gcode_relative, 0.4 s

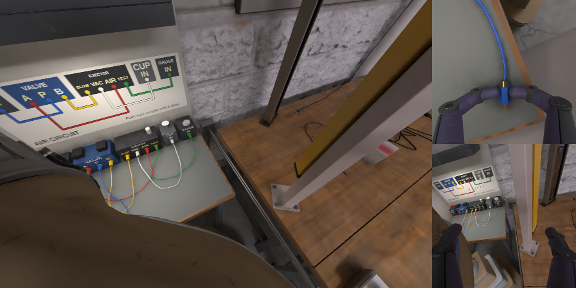R 240 -255 544, 45 78 -44, 76 -59 -27, 126, tips 0 -74 146, 0 74 147. L -171 490 3, 0 0 -100, -86 -52 0, 13, tips 0 15 130, 0 -14 131. Base. Head 27 51. Camera 78 34 671, 56 29 -78, 45 -89 0

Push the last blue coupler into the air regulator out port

T2 G91 G1 X0.0 Y0.0 Z0.0 A0.0 B0.0 C0.0 S0.0
T2 M100 (thumb) 0.0 -1.8 -0.8
T2 M100 (index) 0.0 5.3 -2.6
